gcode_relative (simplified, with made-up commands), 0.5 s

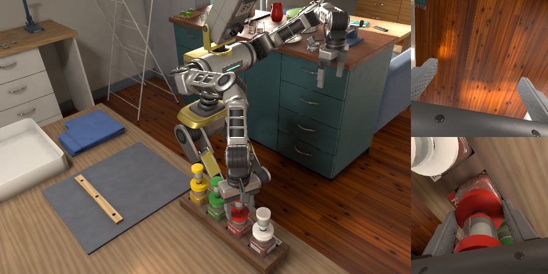R 552 -415 115, 0 0 -100, -34 -94 0, 59. L 475 141 331, 0 0 -100, 0 100 0, 110. Base. Camera 1089 -933 894, -66 51 -56, 65 76 -8

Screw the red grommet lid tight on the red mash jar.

T1 G91 G1 X0.0 Y0.1 Z-0.5 A-0.1 B-0.1 C-53.4 S53.9
